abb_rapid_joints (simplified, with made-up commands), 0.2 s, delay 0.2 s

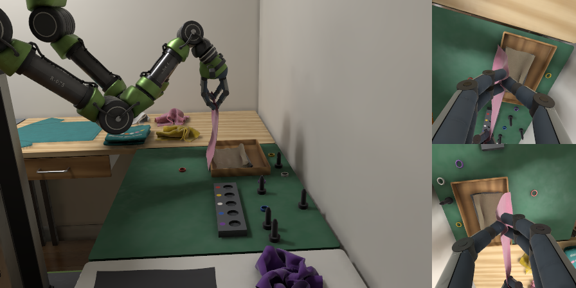R joints -29 42 93 -18 -98 -160, 635 41 233, 0 0 -100, -100 0 0, 0, tips 0 -7 146, 12 4 147, -12 4 148. L joints -5 35 108 -9 -103 -171, 636 194 234, 0 0 -100, 99 16 0, 0, tips 0 6 146, 12 -5 148, -12 -5 147. Torso joints 554. Base. Camera 589 -1149 509, 4 94 -33, 100 -5 -2
T_ROB_R: MoveAbsJ [-28.6,41.9,93.3,-18.2,-98.2,-160.1], v10, fine, tool0;
T_ROB_R: g_MoveTo 0.0;
T_ROB_R: Set_thumb [0.0,-7.5,146.0];
T_ROB_R: Set_index [11.5,3.9,147.4];
T_ROB_R: Set_middle [-11.5,4.2,147.6];
T_ROB_L: MoveAbsJ [-4.6,34.9,107.6,-8.8,-103.1,-171.4], v10, fine, tool0;
T_ROB_L: g_MoveTo 0.0;
T_ROB_L: Set_thumb [0.0,5.6,145.6];
T_ROB_L: Set_index [11.5,-4.9,148.0];
T_ROB_L: Set_middle [-11.5,-4.8,146.7];
Set_torso [554.5];
Set_base [0.0,0.0,0.0];

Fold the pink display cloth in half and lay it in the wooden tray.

T_ROB_R: MoveAbsJ [-27.2,43.9,87.0,-17.3,-93.6,-159.7], v150, fine, tool0;
T_ROB_R: Set_thumb [0.0,7.7,138.5];
T_ROB_R: Set_index [11.5,-8.5,141.7];
T_ROB_R: Set_middle [-11.5,-8.6,141.6];
T_ROB_L: MoveAbsJ [-4.3,36.7,101.7,-8.7,-98.7,-170.8], v150, fine, tool0;
T_ROB_L: Set_thumb [0.0,-8.7,138.7];
T_ROB_L: Set_index [11.5,8.6,141.9];
T_ROB_L: Set_middle [-11.5,5.6,142.0];
Set_base [0.0,0.1,0.0];
